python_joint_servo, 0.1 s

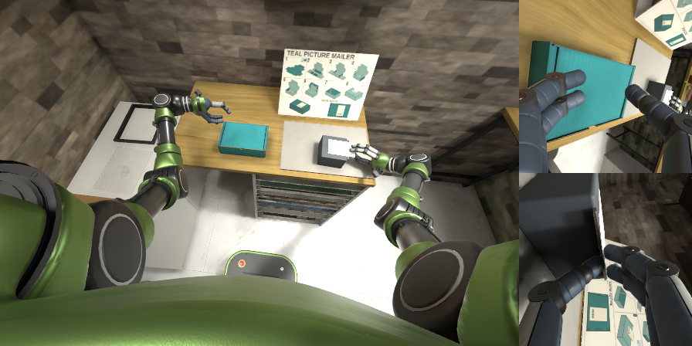R joints 35 33 43 49 -90 -108, 630 -338 86, 40 91 0, 0 0 100, 0, tips 0 -9 146, 12 6 148, -12 7 147. L joints 22 33 61 86 -94 85, 698 242 152, 32 -65 -69, 12 -69 71, 39, tips 0 29 145, 12 -28 147, -12 -28 147. Torso joints 729. Base. Camera 98 7 815, 45 6 -89, 13 -99 0
right.servo_j([0.614, 0.574, 0.755, 0.854, -1.563, -1.882])
right.gripper.move(0.000)
right.move_thumb(0.000, -0.009, 0.146)
right.move_index(0.012, 0.006, 0.148)
right.move_middle(-0.012, 0.007, 0.147)
left.servo_j([0.384, 0.568, 1.060, 1.507, -1.632, 1.483])
left.gripper.move(0.039)
left.move_thumb(0.000, 0.029, 0.145)
left.move_index(0.012, -0.028, 0.147)
left.move_middle(-0.012, -0.028, 0.147)
torso.move(0.729)
base.move(0.000, 0.000, 0.000)

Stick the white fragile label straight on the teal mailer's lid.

right.servo_j([0.633, 0.580, 0.787, 0.851, -1.602, -1.866])
right.move_thumb(0.000, -0.001, 0.142)
right.move_index(0.012, -0.001, 0.145)
right.move_middle(-0.012, 0.001, 0.144)
left.servo_j([0.384, 0.567, 1.064, 1.506, -1.632, 1.484])
left.gripper.move(0.040)
left.move_index(0.012, -0.028, 0.146)
base.move(0.000, 0.000, 0.001)
